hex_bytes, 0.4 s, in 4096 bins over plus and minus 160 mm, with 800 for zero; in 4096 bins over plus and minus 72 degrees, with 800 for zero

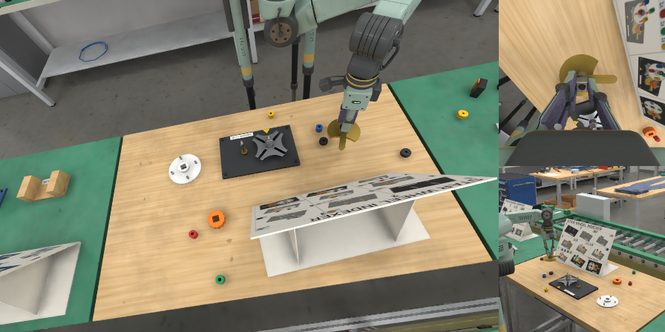R 189 543 421, 0 100 0, -27 0 -96, 18. Base. Camera 674, -12 86 49, 99 14 0

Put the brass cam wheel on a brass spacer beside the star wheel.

2EA997781806801AA8FFF800800800
